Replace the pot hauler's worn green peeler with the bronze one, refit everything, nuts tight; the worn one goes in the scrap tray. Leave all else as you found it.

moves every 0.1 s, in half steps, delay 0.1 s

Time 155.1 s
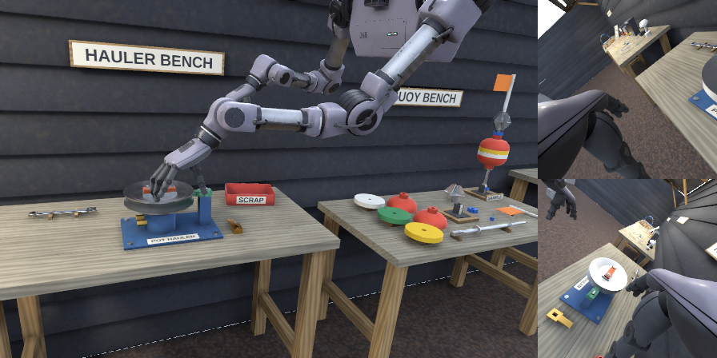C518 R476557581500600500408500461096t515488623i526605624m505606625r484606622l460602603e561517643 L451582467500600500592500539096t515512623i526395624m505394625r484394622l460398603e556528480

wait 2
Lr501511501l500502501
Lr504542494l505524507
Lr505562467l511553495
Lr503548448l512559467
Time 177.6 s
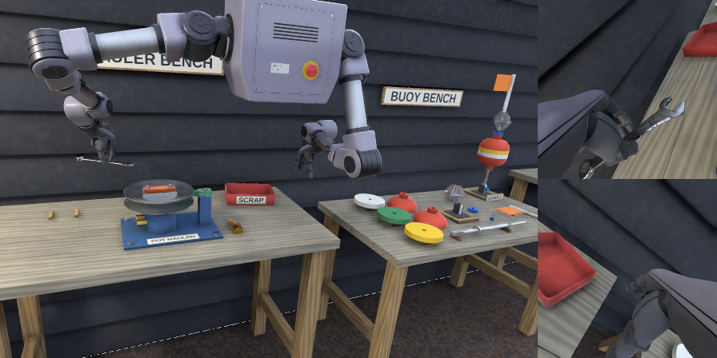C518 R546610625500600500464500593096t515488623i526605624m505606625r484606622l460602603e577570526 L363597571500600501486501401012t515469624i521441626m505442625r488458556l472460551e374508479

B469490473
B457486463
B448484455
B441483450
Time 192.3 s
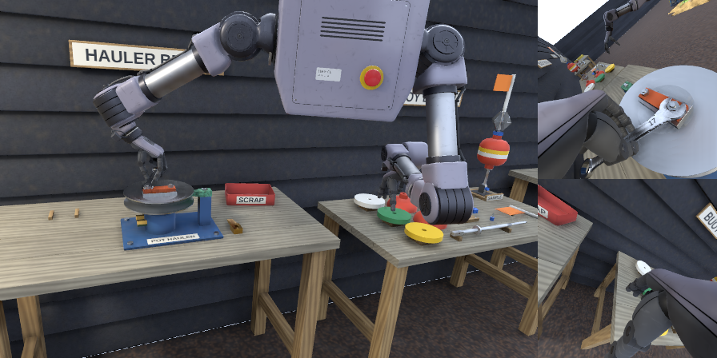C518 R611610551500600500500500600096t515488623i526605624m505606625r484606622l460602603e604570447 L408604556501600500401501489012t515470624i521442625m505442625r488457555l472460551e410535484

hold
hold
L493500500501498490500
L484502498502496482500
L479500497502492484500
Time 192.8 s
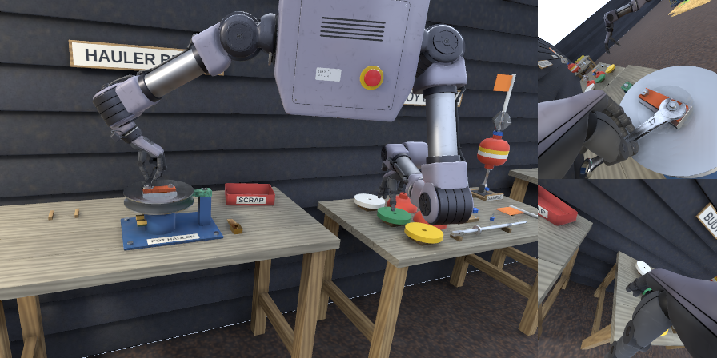C518 R611610551500600500500500600096t515488623i526605624m505606625r484606622l460602603e604570447 L407604556504600500401504488012t515470624i521442625m505442625r488457555l472460551e409535485

L478500495500490493500
L477498494499480498500t502481494i499515494
L473498491500470500500
L469498489499466503500t502485495i499518493m500513494
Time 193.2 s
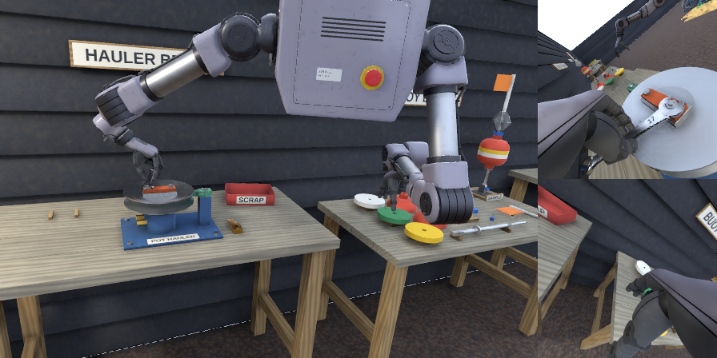C518 R612610551500600500500500600096t515488623i526605624m505606625r484606622l460602603e604570447 L405604555512599502403512480012t515466623i522439626m505438626r488457555l472460551e409534486

L466498488499464506500
L468498487497464509500t503487496m500516494
L469498485495464510500
L471498485497464509500
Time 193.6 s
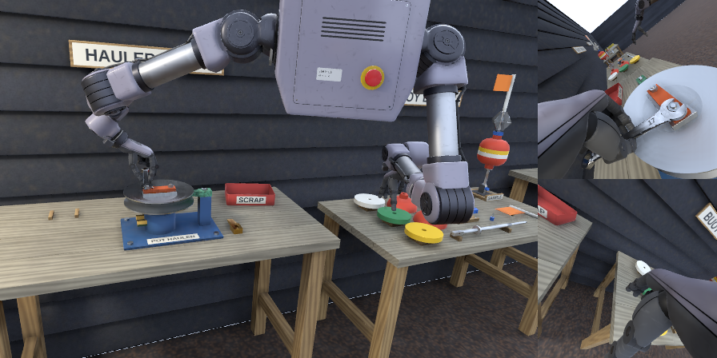C518 R612610551500600500500500600096t515488623i526605624m505606625r484606622l460602603e604570447 L401604554510599504410510457012t514465624i522439626m505437626r488457555l472460551e404525479

L473498484495464508500t504484494m500513494
L477498484496464505500m500511495
L483500485497468502500
L490500492498480501500t503479493i499513495m500507497
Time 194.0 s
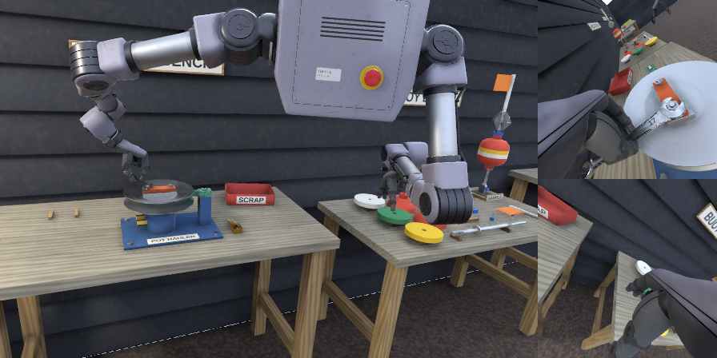C518 R611610551500600500499500600096t515488623i526605624m505606625r484606622l460602603e604570447 L396604551504600502424504436012t515470624i521442625m505442625r488457555l472460551e399510476

hold
L500498500500498500500
hold
hold
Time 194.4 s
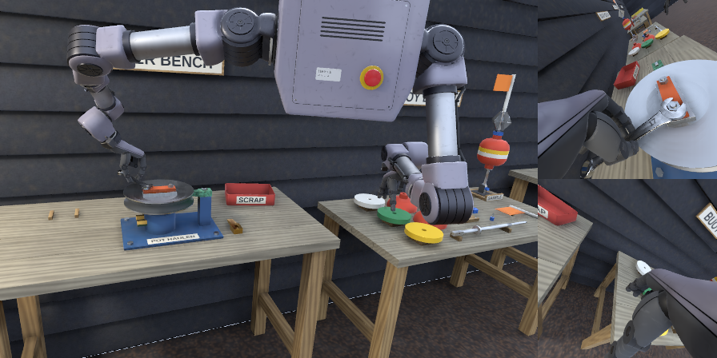C518 R611610551500600500500500600096t515488623i526605624m505606625r484606622l460602603e604570447 L395604550503600502430504429012t515470624i521442625m505442625r488457555l472460551e398504478

L500500500
hold
hold
L493498504501500502500
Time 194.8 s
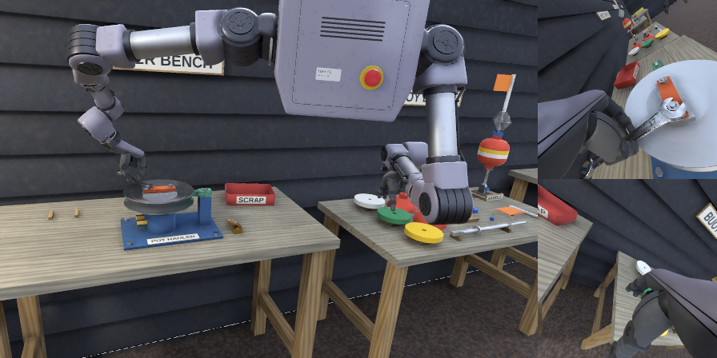C518 R611610551500600500500500600096t515488623i526605624m505606625r484606622l460602603e604570447 L395604549503600502430503429012t515470624i521442625m505442625r488457555l472460551e398504478

L487500509
L481498515499500503500
L479496516499500503500
L475484516
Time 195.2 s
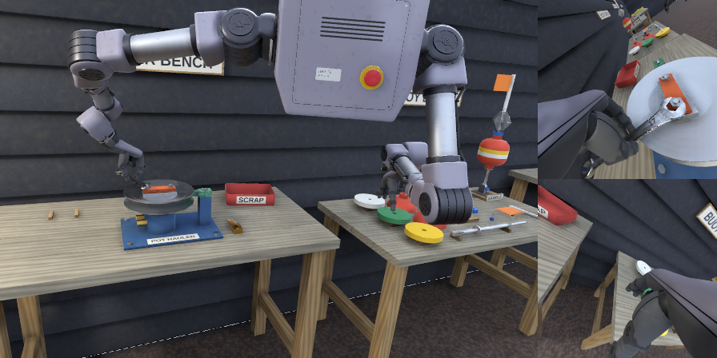C518 R611610551500600500500500600096t515488623i526605624m505606625r484606622l460602603e604570447 L392604551502600502430503429012t515470624i521442625m505442625r488457555l472460551e398508477

L474476515501498502500
L480480510
hold
hold
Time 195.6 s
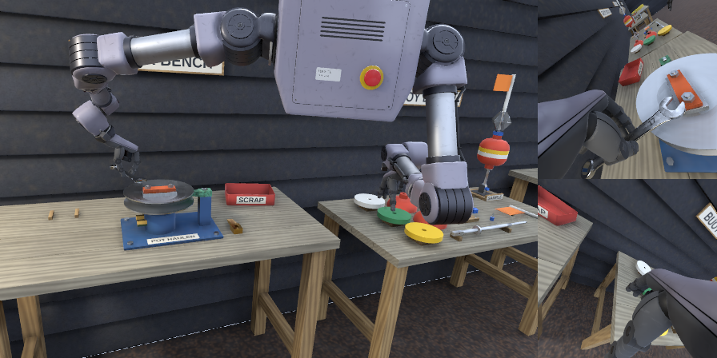C518 R611610551500600500500500600096t515488623i526605624m505606625r484606622l460602603e604570447 L388601554501600502430502429012t515470624i521442625m505442625r488457555l472460551e399509478

hold
B501501501
B507503505
B519508514
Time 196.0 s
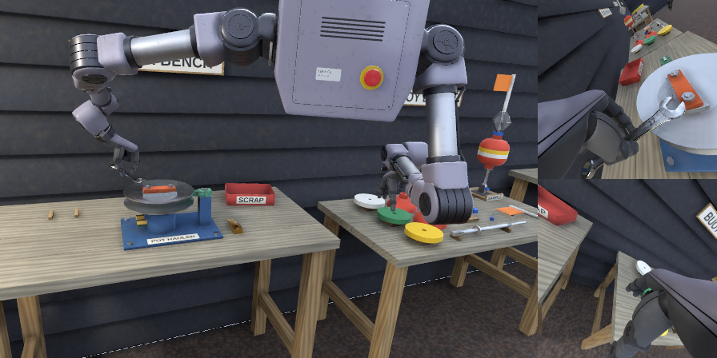C518 R611610551500600500499500600096t515488623i526605624m505606625r484606622l460602603e604570447 L388601554501600502430502428012t515470624i521442625m505442625r488457555l472460551e399509478

B532513524
B544519533
L496496505 B552523540
B556526543
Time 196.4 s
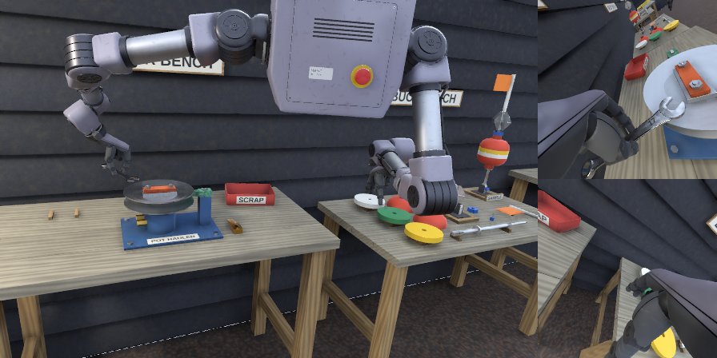C518 R601610566500600500493500600096t515488623i526605624m505606625r484606622l460602603e600570462 L378601556501600502435502424012t515470624i521442625m505442625r488457555l472460551e393509480

B558527545
B556526543
B552523540
B542519532
